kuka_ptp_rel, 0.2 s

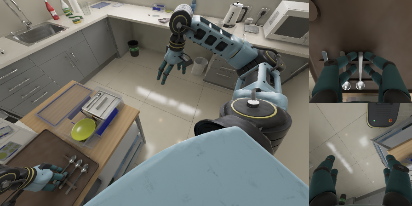R joints 62 75 -45 118 -88 109 130, 398 -331 231, 0 0 -100, 0 100 0, 112, tips 19 -66 131, 19 66 131, -19 66 131, -19 -66 131. L joints 62 86 -90 128 -110 69 76, 331 325 19, 0 0 -100, 87 50 0, 16, tips 19 16 131, 19 -16 131, -19 -17 131, -19 17 131. Torso joints 710. Base. Camera 111 -39 578, 46 -31 -83, -55 -83 0

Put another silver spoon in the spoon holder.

L: GRIP(17.4)
